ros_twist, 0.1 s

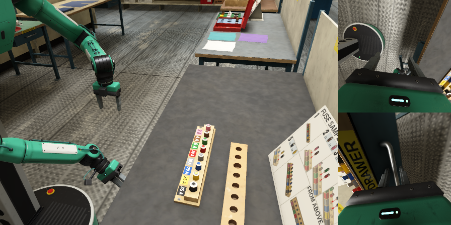R 573 -5 719, 73 -3 -68, -68 3 -73, 28. L 427 229 952, 1 0 -100, 100 -4 1, 81. Base. Camera 940 -680 1555, -21 82 -54, 97 23 -3

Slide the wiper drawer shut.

right_twist: {linear: {x: -0.079, y: 0.002, z: 0.073}, angular: {x: 0.00, y: 0.00, z: 0.00}}
right_gripper: {position: 0.028}
left_twist: {linear: {x: 0.000, y: 0.000, z: 0.000}, angular: {x: 0.00, y: 0.00, z: 0.00}}
left_gripper: {position: 0.081}
cmd_vel: {linear: {x: 0.000, y: 0.000}, angular: {z: 0.00}}
